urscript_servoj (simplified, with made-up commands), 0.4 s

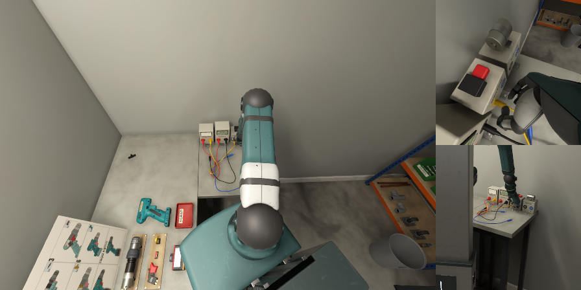R joints 32 68 91 -1 100, 580 -290 50, 65 29 -70, -34 -71 -61, 10, tips 18 29 107, 18 65 108, 7 43 74. Torso joints 886. Base. Camera 6 138 950, 53 -28 -80, -47 -88 0
servoj([0.5603, 1.1941, 1.5876, -0.0167, 1.7523])
rq_move(229)
set_thumb([0.018, 0.029, 0.107])
set_index([0.018, 0.065, 0.108])
set_middle([0.007, 0.043, 0.074])
set_torso([0.886])
set_base([0.000, 0.000, 0.0000])

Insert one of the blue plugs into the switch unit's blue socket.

servoj([0.5479, 1.0866, 1.6609, 0.2059, 2.0074])
set_thumb([0.018, 0.029, 0.106])
set_index([0.017, 0.064, 0.108])
set_base([0.000, 0.000, -0.0001])
